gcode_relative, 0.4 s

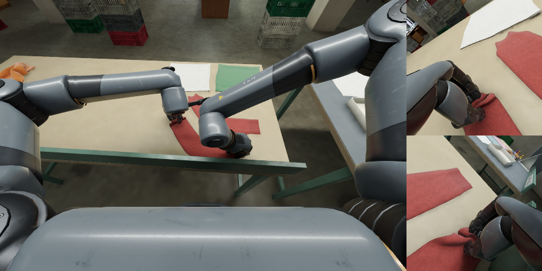R 353 -122 817, 1 1 -100, 23 -97 -1, 13, tips 16 27 124, 24 57 125, 6 57 125, -13 54 121. L 518 120 817, 0 0 -100, -88 -48 0, 15, tips 16 -25 123, 24 -57 125, 6 -55 125, -13 -56 121. Base. Head 0 58. Camera 117 0 1302, 53 0 -85, 0 -100 0

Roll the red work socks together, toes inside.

T1 G91 G1 X-0.6 Y2.0 Z0.1 A0.0 B0.0 C0.0 S0.0
T1 M100 (thumb) 0.0 1.7 -0.7
T1 M100 (index) -0.5 -5.8 -1.6
T1 M100 (middle) 0.0 -6.5 -0.7
T1 M100 (ring) 0.3 -3.7 0.8
T2 G91 G1 X-1.7 Y-1.4 Z0.1 A0.0 B0.0 C0.0 S0.0
T2 M100 (thumb) -0.8 -8.0 0.7
T2 M100 (index) 0.4 6.7 -0.9
T2 M100 (middle) 0.0 5.4 -0.8
T2 M100 (ring) 0.5 6.0 0.1
